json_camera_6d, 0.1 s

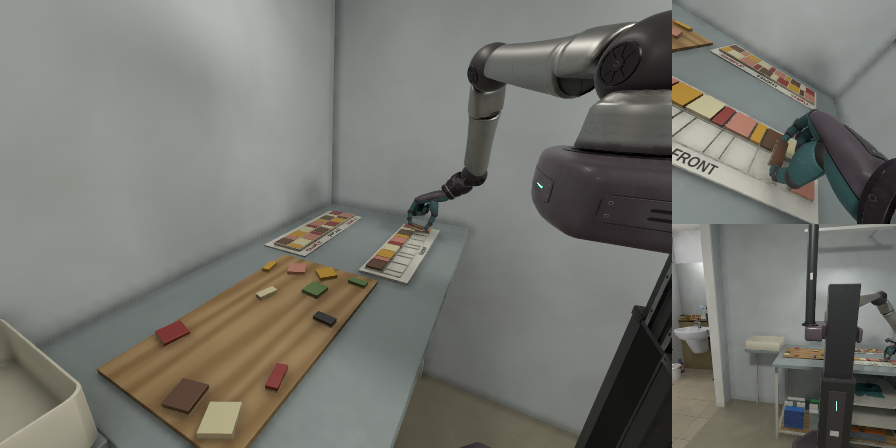R 286 0 1039, -25 94 25, -86 -33 40, 26, tips 14 18 125, 15 74 125, 7 44 63, -10 42 56, -22 42 51. Base. Camera 1212, 2 -94 -35
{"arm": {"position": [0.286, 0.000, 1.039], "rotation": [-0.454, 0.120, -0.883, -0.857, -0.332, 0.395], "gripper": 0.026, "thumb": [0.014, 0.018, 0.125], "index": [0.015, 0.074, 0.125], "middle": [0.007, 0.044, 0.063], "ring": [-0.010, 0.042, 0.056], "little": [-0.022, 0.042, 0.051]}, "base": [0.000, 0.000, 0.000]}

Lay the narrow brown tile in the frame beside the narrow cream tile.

{"arm": {"position": [0.307, 0.002, 1.062], "rotation": [-0.446, 0.126, -0.886, -0.859, -0.336, 0.385], "gripper": 0.011, "thumb": [0.016, 0.029, 0.122], "index": [0.016, 0.062, 0.123], "middle": [0.007, 0.045, 0.063], "ring": [-0.010, 0.042, 0.057], "little": [-0.021, 0.041, 0.052]}, "base": [0.000, 0.000, 0.000]}
